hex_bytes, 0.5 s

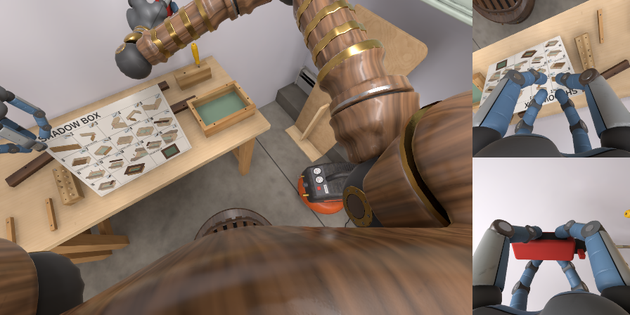R -231 304 692, 10 -3 99, -72 69 9, 49, tips 0 -37 177, 30 -7 176, -8 32 175, -36 4 177. L -530 406 236, 0 100 0, -55 0 -84, 28, tips 0 24 178, 24 0 179, 0 -24 179, -24 0 178. Base. Camera 744, 0 91 42, 100 0 0

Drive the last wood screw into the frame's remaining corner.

8007FC7FC800800800D2E8007F48078008008008008008007FE7ED8018048027FE800800800DA9800800800800800800800800800800800800629B95BE9
